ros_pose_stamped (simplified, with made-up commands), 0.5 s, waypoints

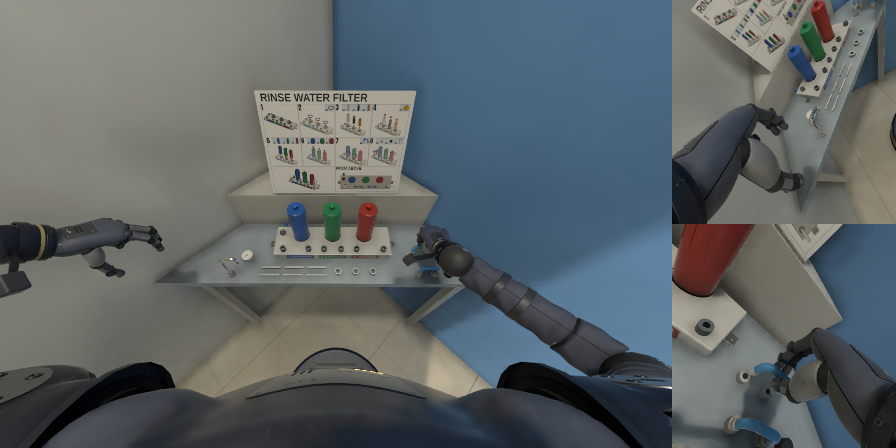R 490 -291 82, 18 -14 -97, 98 4 17, 7, tips 15 35 124, 23 57 125, 7 56 126, -10 41 57, -22 41 51. L 347 442 283, 1 0 -100, -79 62 0, 68, tips 15 -5 124, 24 -89 126, 6 -88 125, -10 -40 66, -22 -39 60. Base. Head 0 55. Camera 122 0 737, 57 0 -82, 0 -100 0
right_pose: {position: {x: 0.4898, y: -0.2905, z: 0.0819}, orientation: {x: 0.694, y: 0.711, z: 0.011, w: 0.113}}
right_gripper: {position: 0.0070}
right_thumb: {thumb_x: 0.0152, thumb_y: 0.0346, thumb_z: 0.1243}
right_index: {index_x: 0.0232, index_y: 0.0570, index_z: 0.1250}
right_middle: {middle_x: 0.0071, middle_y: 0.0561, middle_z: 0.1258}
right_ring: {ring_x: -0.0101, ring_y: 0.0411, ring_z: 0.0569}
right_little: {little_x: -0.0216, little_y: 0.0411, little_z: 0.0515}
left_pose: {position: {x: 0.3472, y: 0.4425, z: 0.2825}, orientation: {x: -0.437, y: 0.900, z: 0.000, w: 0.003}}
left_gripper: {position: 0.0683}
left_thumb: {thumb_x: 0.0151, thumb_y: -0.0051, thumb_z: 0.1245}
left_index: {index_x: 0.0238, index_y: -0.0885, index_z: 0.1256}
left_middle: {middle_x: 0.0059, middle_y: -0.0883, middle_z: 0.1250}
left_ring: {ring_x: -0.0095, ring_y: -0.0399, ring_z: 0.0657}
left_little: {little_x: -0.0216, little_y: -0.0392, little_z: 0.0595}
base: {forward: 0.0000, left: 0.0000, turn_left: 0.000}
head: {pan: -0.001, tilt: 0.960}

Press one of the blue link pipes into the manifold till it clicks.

right_pose: {position: {x: 0.4666, y: -0.2311, z: 0.1359}, orientation: {x: 0.694, y: 0.712, z: 0.008, w: 0.111}}
right_gripper: {position: 0.0000}
right_thumb: {thumb_x: 0.0161, thumb_y: 0.0490, thumb_z: 0.1195}
right_index: {index_x: 0.0227, index_y: 0.0508, index_z: 0.1228}
right_middle: {middle_x: 0.0058, middle_y: 0.0479, middle_z: 0.1221}
right_ring: {ring_x: -0.0104, ring_y: 0.0414, ring_z: 0.0567}
right_little: {little_x: -0.0215, little_y: 0.0420, little_z: 0.0505}
left_pose: {position: {x: 0.3471, y: 0.4427, z: 0.2824}, orientation: {x: -0.437, y: 0.899, z: 0.000, w: 0.003}}
left_gripper: {position: 0.0682}
left_index: {index_x: 0.0245, index_y: -0.0884, index_z: 0.1255}
left_middle: {middle_x: 0.0059, middle_y: -0.0888, middle_z: 0.1250}
left_ring: {ring_x: -0.0096, ring_y: -0.0402, ring_z: 0.0650}
left_little: {little_x: -0.0212, little_y: -0.0391, little_z: 0.0587}
